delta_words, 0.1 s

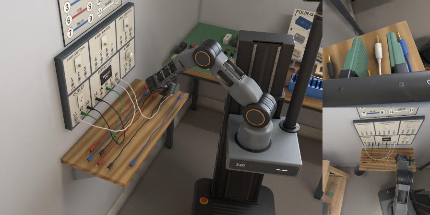R 88 1156 1652, 49 54 69, 82 0 -57, 32. Base. Camera 1213, 2 62 79, 100 -3 0

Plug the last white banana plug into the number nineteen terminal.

R down 4 away 1 tipaway 0 B500500500
